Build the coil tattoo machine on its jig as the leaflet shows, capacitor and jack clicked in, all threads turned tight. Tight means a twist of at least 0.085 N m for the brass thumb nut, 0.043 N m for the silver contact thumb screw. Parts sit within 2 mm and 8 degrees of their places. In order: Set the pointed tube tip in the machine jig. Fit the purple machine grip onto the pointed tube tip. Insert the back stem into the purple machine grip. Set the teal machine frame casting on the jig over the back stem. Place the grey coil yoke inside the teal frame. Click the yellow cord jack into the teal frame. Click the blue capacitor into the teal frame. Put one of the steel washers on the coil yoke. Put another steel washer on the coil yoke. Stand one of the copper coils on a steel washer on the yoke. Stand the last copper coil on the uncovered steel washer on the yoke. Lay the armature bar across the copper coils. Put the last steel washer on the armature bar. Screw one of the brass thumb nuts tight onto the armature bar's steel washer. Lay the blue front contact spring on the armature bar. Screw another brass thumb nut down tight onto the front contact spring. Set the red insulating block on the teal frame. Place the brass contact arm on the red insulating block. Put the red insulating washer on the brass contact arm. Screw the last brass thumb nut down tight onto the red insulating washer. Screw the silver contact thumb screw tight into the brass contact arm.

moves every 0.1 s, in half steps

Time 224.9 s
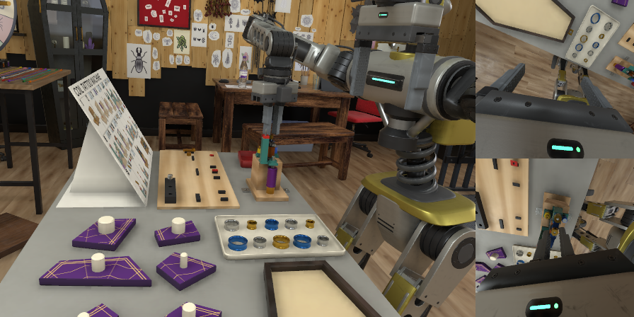C517 R525557490500600500577500563018e516494561 L554518392500600500466500594110e609489354

R500502500500394500500
R500500500500394500500
R500500500500394500500
R500500500500394500500e498508500
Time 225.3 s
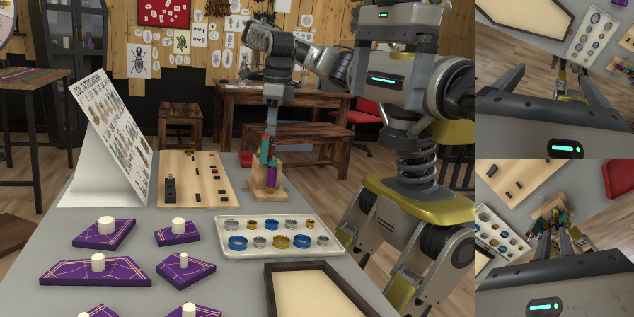C517 R525557490500600500509500600018e515497561 L554518392500600500466500594110e609489354

R500500500500394500500
R500498500500392500500
R500500500500392500500e496510503
R498502500500394500500
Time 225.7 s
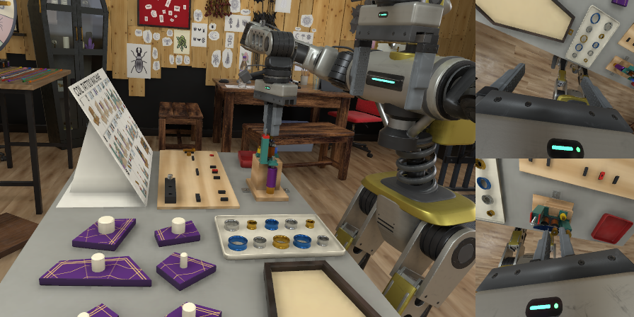C517 R525557490500600500435500576018e514499561 L554518392500600500466500594110e609489354

R500500500500394500500
R500502500500404500500e498508498
R500506500500430500500
R500510500500458500500
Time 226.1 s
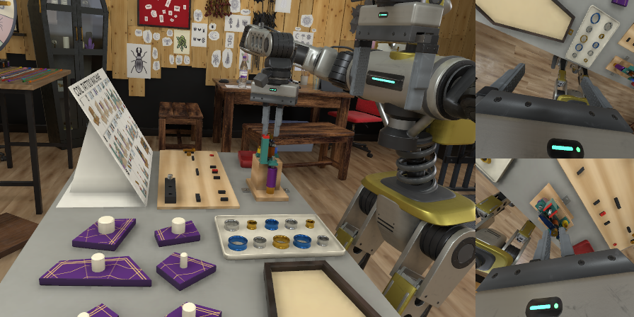C517 R525557490500600500403500525018e514501561 L554518392500600500466500594110e609489354

R500506500500480500500
hold
hold
R500500500500502500482
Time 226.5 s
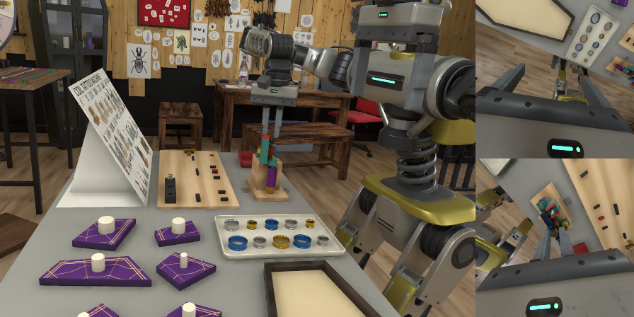C517 R525558490500600500402500520015e514501561 L554518392500600500466500594110e609489354

hold
hold
hold
R500500500500502500500
R500500500500534500500
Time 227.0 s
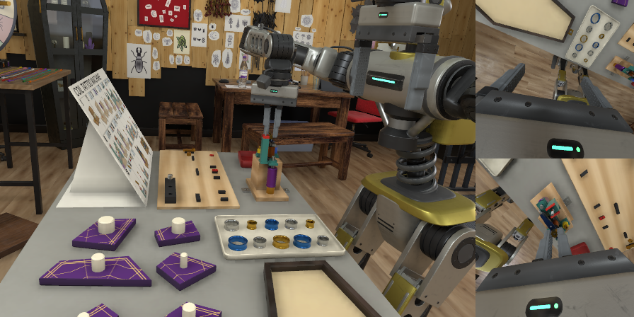C517 R525558490500600500403500524012e514501561 L554518392500600500466500594110e609489354

R500500500500576500500e502492502
R500500500500598500500
R500500500500604500500
R500500500500604500500e504486497
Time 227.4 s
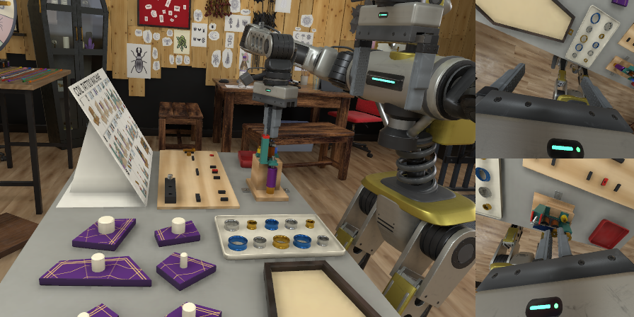C517 R525558490500600500435500576012e514500561 L554518392500600500466500594110e609489354

R500500500500604500500
R500500500500606500500
R500500500500606498500e504488499
R500500500500604500500
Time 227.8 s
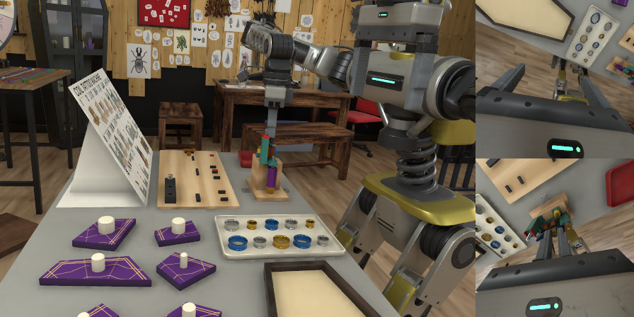C517 R525558490500600500517500599012e515497561 L554518392500600500466500594110e609489354

R500500500500604500500
R500500500500604500500e504488499
R500500500500604500500
R500500500500604500500
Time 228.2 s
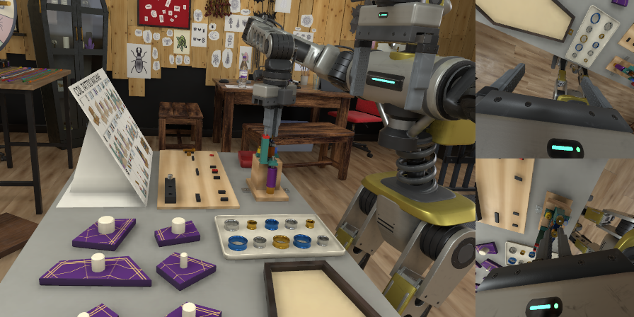C517 R525558490500600500581500559012e515495561 L554518392500600500466500594110e609490354

R500500500500604500500e504488499
R500500500500606500500
R500500500500606500500
R500500500500604498500e505484495
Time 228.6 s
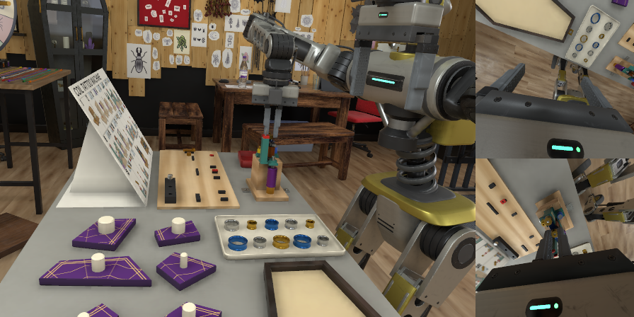C517 R525558490500600500599500484012e516493561 L554518392500600500466500594110e609490354

R500500500500604500500
R500500500500604500500
R500500500500604500500
R500500500500604500500e506484497
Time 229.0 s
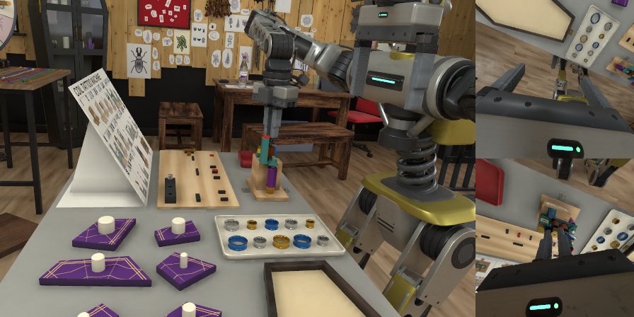C517 R525558490500600500567500426012e517490560 L554518392500600500466500594110e609489354

R500500500500604500500
R500500500500606500500
R500500500500606498500e507482493
R500500500500604498500
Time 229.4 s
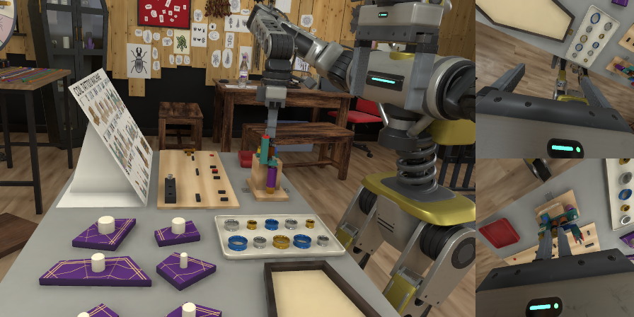C517 R525558490500600500486500401012e518486560 L554518392500600500466500594110e609489354

R500500500500604500500
R500500500502604500500
R500500500502602500500
R500500500500570500500e507484493
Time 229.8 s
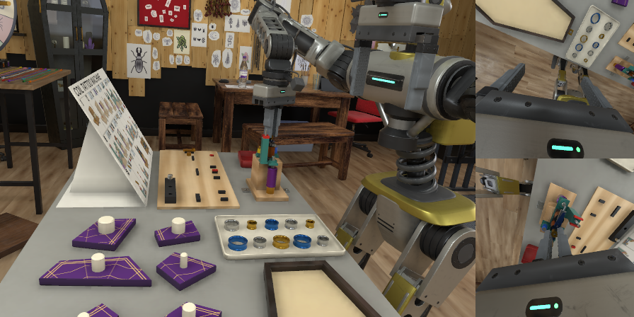C517 R525558490500600500423500436012e519483559 L554518392500600500466500594110e609489354

R500500500500528500500
hold
R500500500500500500500
hold
R500500500500500500510
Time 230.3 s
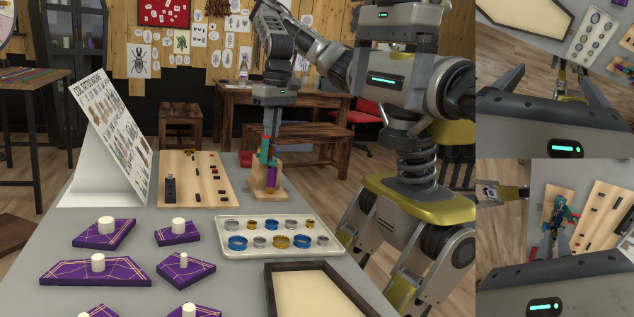C517 R525558490500600500419500441012e520482558 L554518392500600500466500594110e609489354

R500500500500500500506
hold
R500496500500486500500
R500490500500470500500
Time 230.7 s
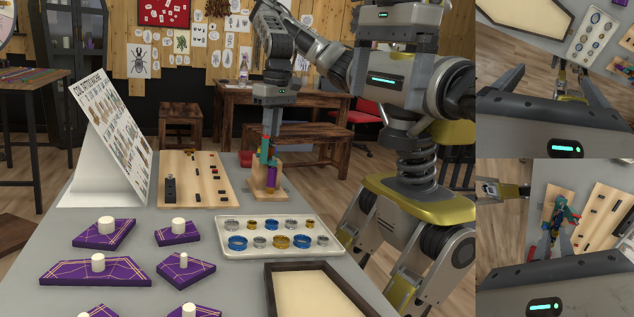C517 R525557490500600500424500435018e520482559 L554518392500600500466500594110e609489354

R500490500500440500500
R500496500500412500500
R500500500500398500500
R500500500500394500500e494514503
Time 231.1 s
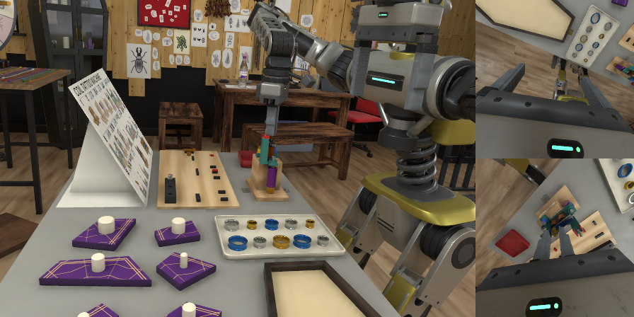C517 R525557490500600500478500402018e519485560 L554518392500600500466500594110e609489354

R500500500500394500500
R500500500500394500500
R500500500500394500500e494514503
R500500500500394500500
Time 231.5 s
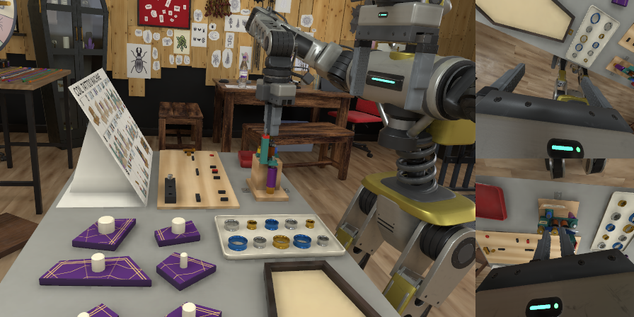C517 R525556490500600500554500416018e518488560 L554518392500600500466500594110e609489354

R500500500500392500500
R500502500500392500500e495514505
R500500500498394500500
R500500500500394500500
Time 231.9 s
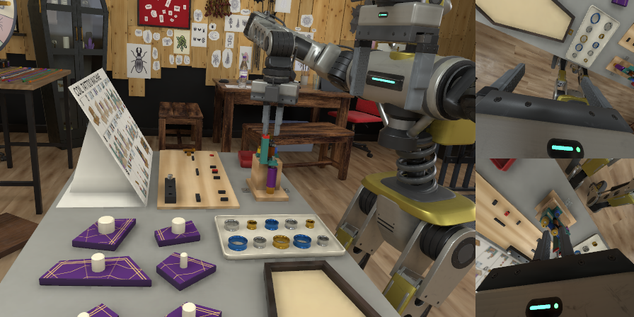C517 R525556490500600500598500480018e517492561 L554518392500600500466500594110e609489354

R500500500500394500500e496510501
R500500500500394500500
R500500500500394500500
R500502500500394500500e496512501
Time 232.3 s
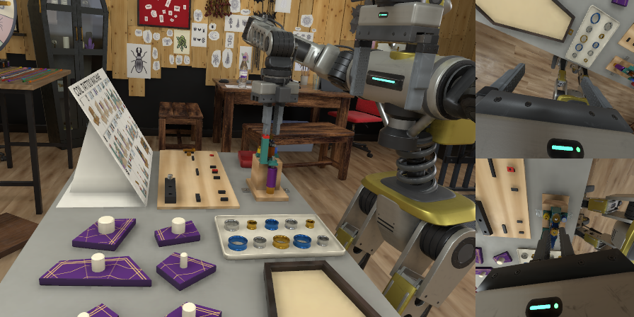C517 R525557490500600500583500555018e516495561 L554518392500600500466500594110e609489354

R500500500500394500500
R500500500500392500500
R500500500500392500500e498508498
R500500500500394500500
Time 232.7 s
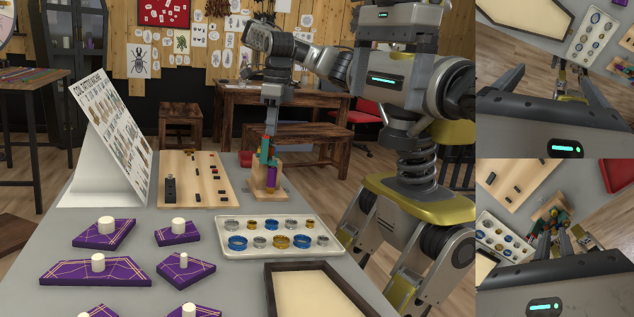C517 R525557490500600500528500596018e515497561 L554518392500600500466500594110e609489354

R500500500500394500500
R500500500500394500500
R500500500500394500500e498508500
R500500500500394500500
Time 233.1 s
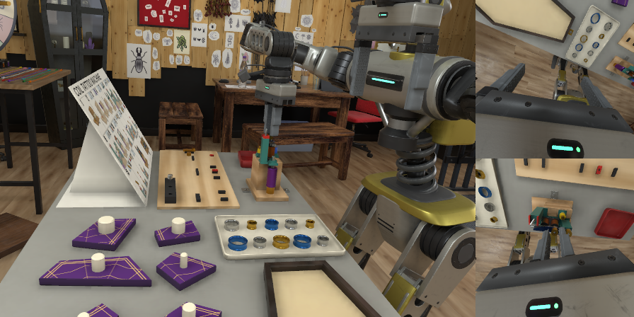C517 R525557490500600500443500582018e514499561 L554518392500600500466500594110e609490354

R500500500500394500500
R500500500500394500500e498508498
R500506500500416500500
R500510500500444500500
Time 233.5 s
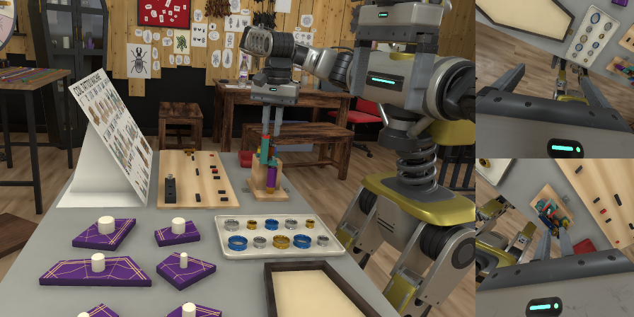C517 R525557490500600500404500529018e514501561 L554518392500600500466500594110e609490354

R500508500500470500500
hold
hold
R500500500500500500482
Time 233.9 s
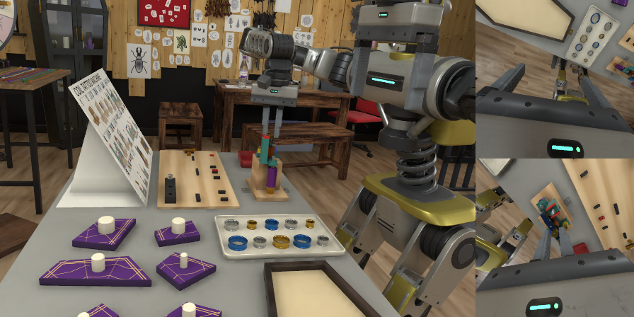C517 R525558490500600500402500520018e513502561 L554518392500600500466500594110e609490354

hold
hold
hold
R500500500500504500500
R500500500500536500500
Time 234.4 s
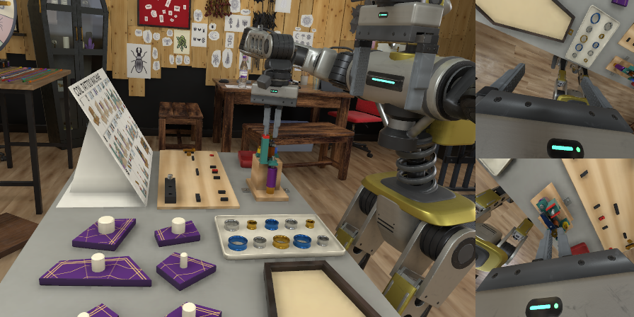C517 R525558490500600500402500521012e513502561 L554518392500600500466500594110e609490354

R500500500500576500500e502490500
R500500500500598500500
R500500500500604500500
R500500500500604500500e502490502
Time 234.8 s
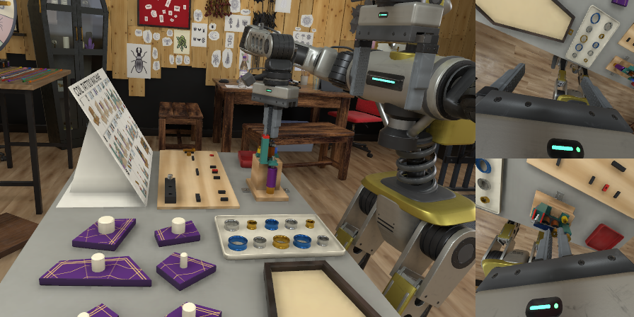C517 R525558490500600500435500576012e514501561 L554518392500600500466500594110e609489354

R500500500500604500500
R500500500500604500500
R500500500500604498500e504488499
R500500500500604498500
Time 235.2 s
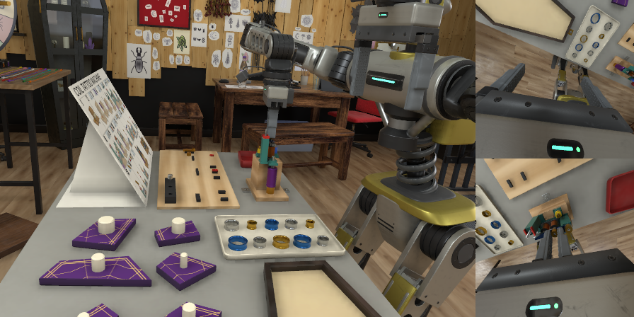C517 R525558490500600500507500600012e514499561 L554518392500600500466500594110e609489354

R500500500500606500500
R500500500500606500500e504488497
R500500500500604500500
R500500500500604500500
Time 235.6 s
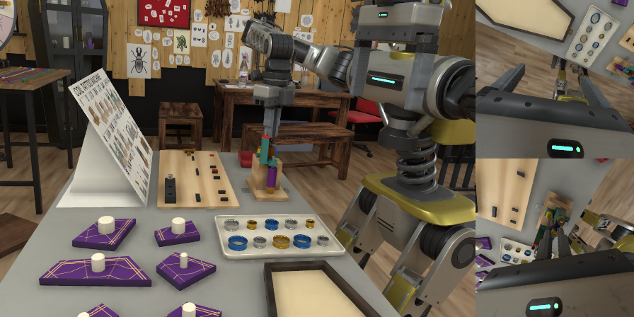C517 R525558490500600500568500573012e515496561 L554518392500600500466500594110e609489354

R500500500500604500500e504488497
R500500500500604500500
R500500500500604500500
R500500500500604500500e504488497
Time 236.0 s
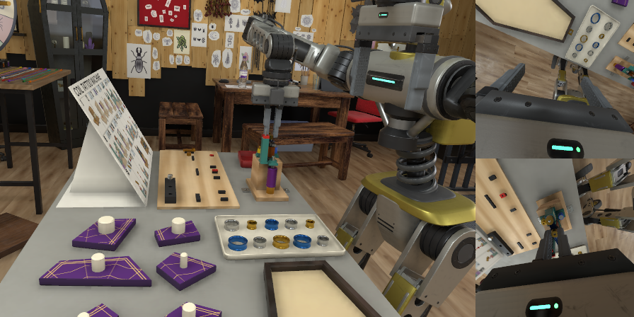C517 R525558490500600500600500504012e516494561 L554518392500600500466500594110e609489354

R500500500500604500500
R500500500500606500500e506484497
R500500500500606498500
R500500500500604498500
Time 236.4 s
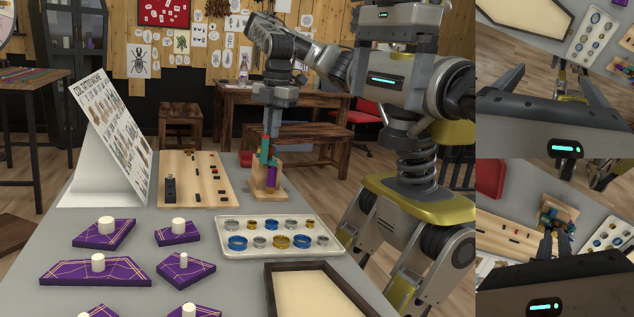C517 R525558490500600500574500433012e517491561 L554518392500600500466500594110e609490354

R500500500500604500500e505484493
R500500500502604500500
R500500500500604500500
R500500500500604500500e506484497
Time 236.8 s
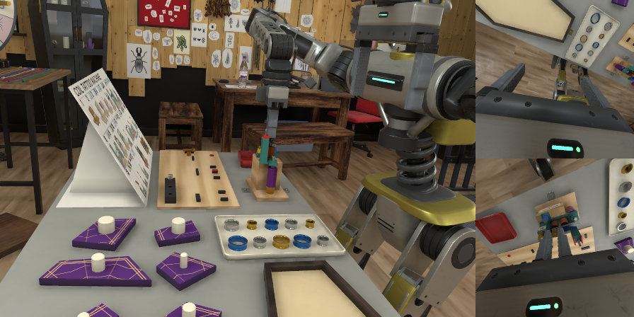C517 R525558490500600500496500400012e518488560 L554518392500600500466500594110e609489354

R500500500500604500500
R500500500500606500500
R500500500500602500500e507482495
R500500500500570500500
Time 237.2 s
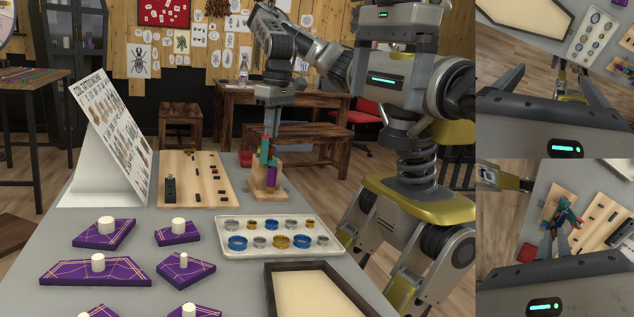C517 R525558490500600500428500431012e519485559 L554518392500600500466500594110e609489354

hold
R500500500500506500500
hold
hold
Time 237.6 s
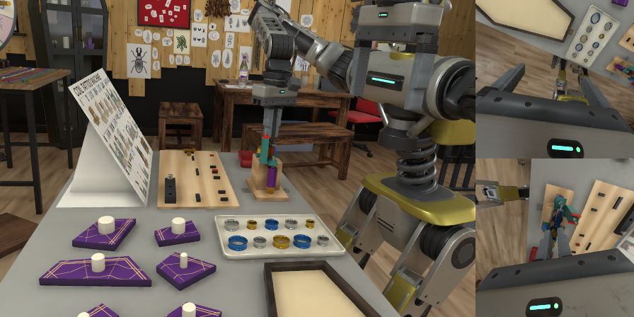C517 R525558490500600500419500441012e519484559 L554518392500600500466500594110e609490354

R500500500500500500510
R500500500500500500506
hold
hold
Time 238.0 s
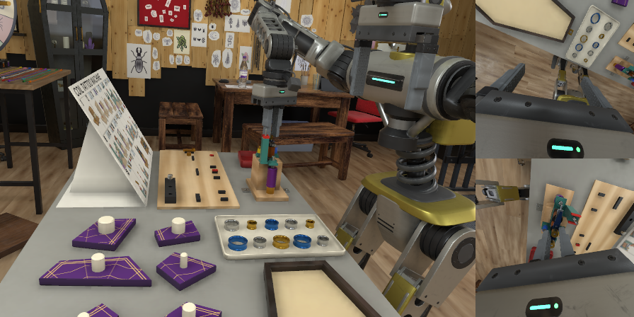C517 R525558490500600500419500441018e519484559 L554518392500600500466500594110e609489354

R500500500500498500500
R500496500500486500500
R500490500500470500500
R500490500500440500500
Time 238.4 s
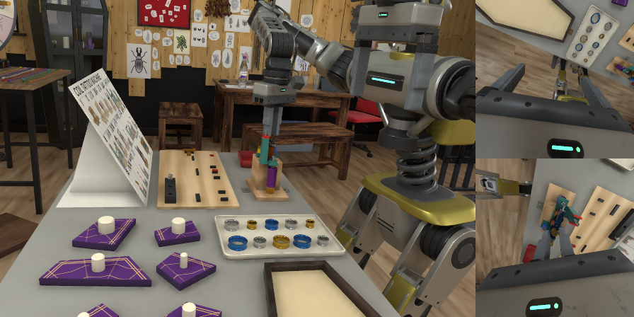C517 R525557490500600500430500428018e519484559 L554518392500600500466500594110e609489354

R500496500500412500500
R500500500500398500500e494514503
R500500500500394500500
R500500500500394500500
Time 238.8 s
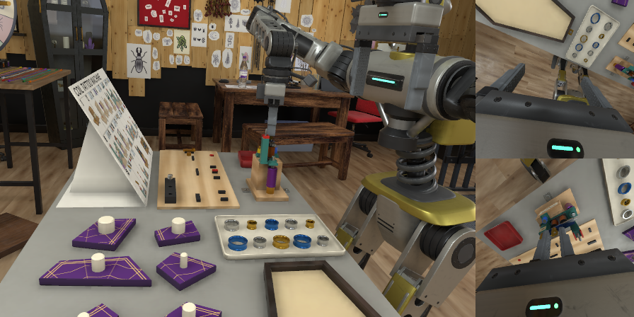C517 R525557490500600500498500400018e518487560 L554518392500600500466500594110e609489354

R500500500500394500500
R500500500500394500500e496510501
R500500500500394500500
R500500500500392500500
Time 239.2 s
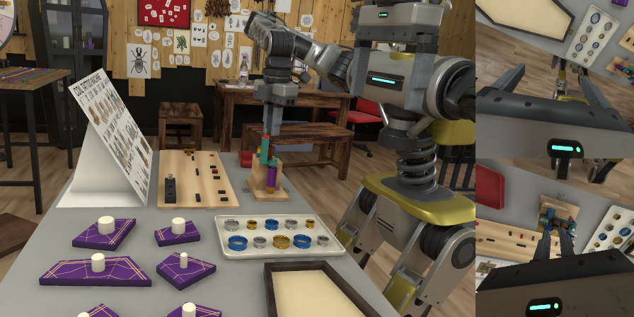C517 R525556490500600500570500428018e517491561 L554518392500600500466500594110e609490354

R500500500498392500500e497514505
R500500500498394500500
R500500500500394500500
R500500500500394500500e496510499
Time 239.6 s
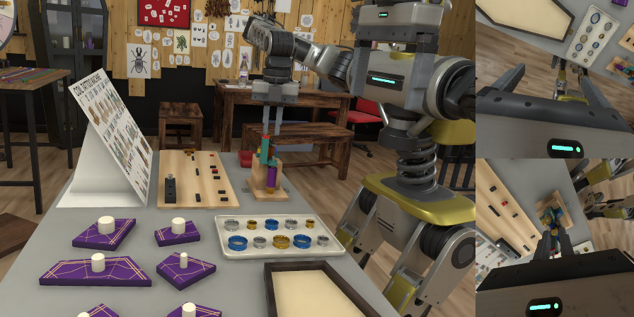C517 R525556490500600500599500490018e516494561 L554518392500600500466500594110e609489354

R500500500500394500500
R500500500500394500500
R500502500500394500500e498508498
R500500500500394500500
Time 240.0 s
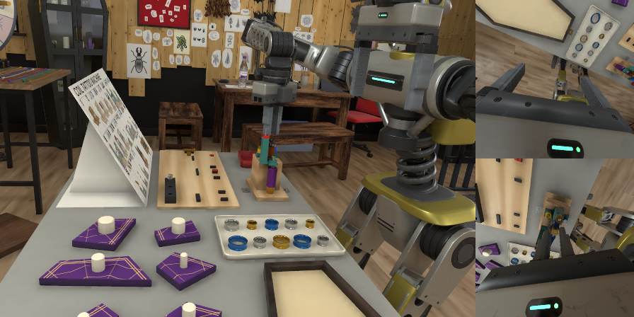C517 R525557490500600500571500571018e515496561 L554518392500600500466500594110e609489354

R500500500500392500500
R500500500500392500500
R500500500498394500500e498510502
R500500500500394500500
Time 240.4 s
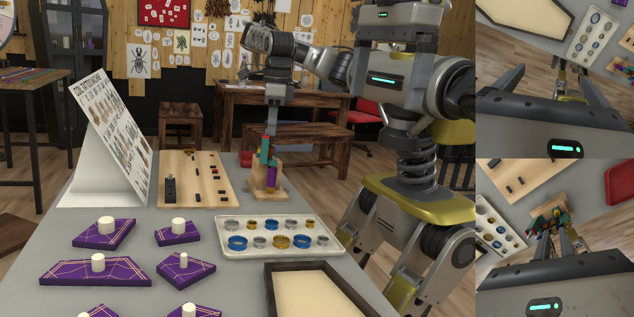C517 R525557490500600500499500600018e514499561 L554518392500600500466500594110e609489354

R500500500500394500500
R500500500500394500500e498510500
R500500500500394500500
R500500500500394500500
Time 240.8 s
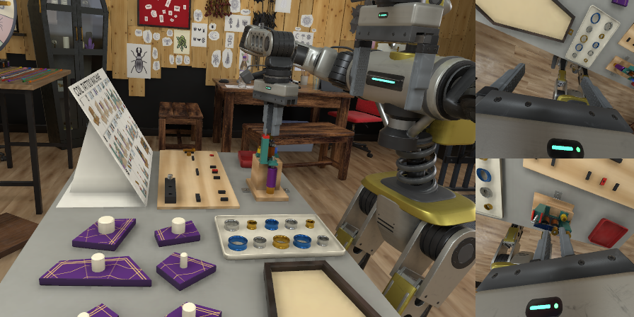C517 R525557490500600500428500570018e514501561 L554518392500600500466500594110e609490354

R500502500500394500500e498508500
R500506500500416500500
R500510500500444500500
R500510500500470500500
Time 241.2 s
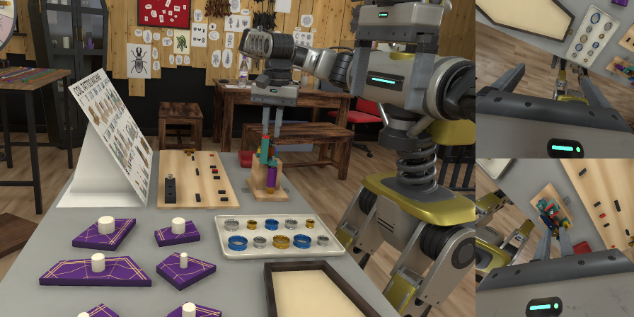C517 R525558490500600500403500522018e513503561 L554518392500600500466500594110e609490354

hold
R500500500
hold
R500500500500500500492
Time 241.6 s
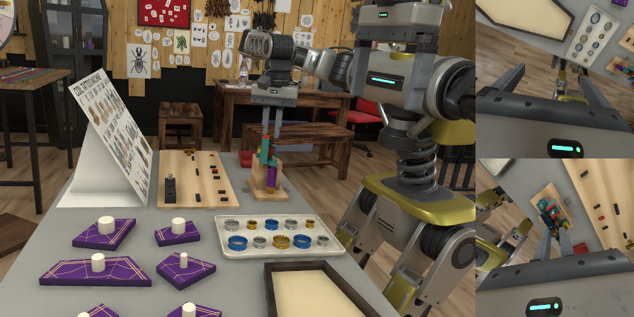C517 R525558490500600500402500520017e513504561 L554518392500600500466500594110e609490354

hold
R500500500500500500495
hold
R500500500500504500495
R500500500500536500500
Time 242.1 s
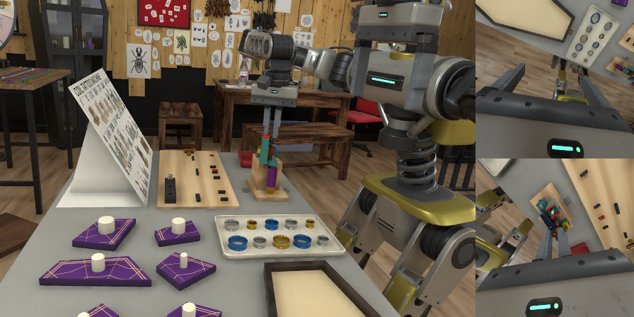C517 R525558490500600500403500524012e513504561 L554518392500600500466500594110e609490354

R500500500500576500500e502490500
R500500500500600500500
R500500500500606500500
R500500500500606500500e502490502
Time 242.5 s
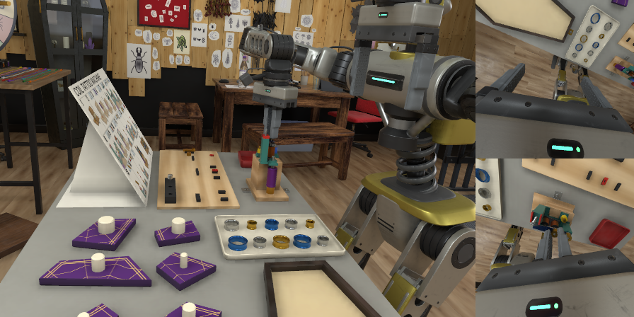C517 R525558490500600500444500583012e513502561 L554518392500600500466500594110e609489354

R500500500500606500500
R500500500500606500500
R500500500500606500500e504486497
R500500500500606500500
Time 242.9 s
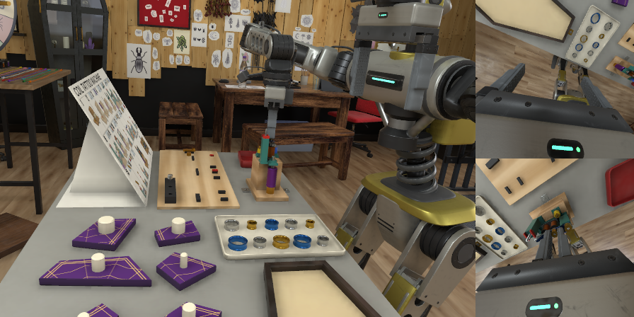C517 R525558490500600500519500598012e514500561 L554518392500600500466500594110e609489354

R500500500500606500500
R500500500500608498500
R500500500500608498500e504488499
R500500500500606500500
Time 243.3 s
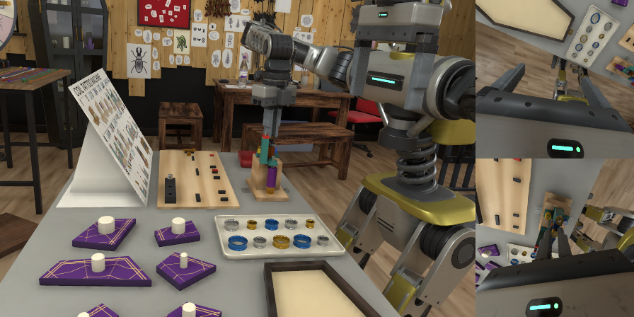C517 R525558490500600500584500555012e515498561 L554518392500600500466500594110e609489354

R500500500500606500500
R500500500500606500500e504488499
R500500500500606500500
R500500500502606500500
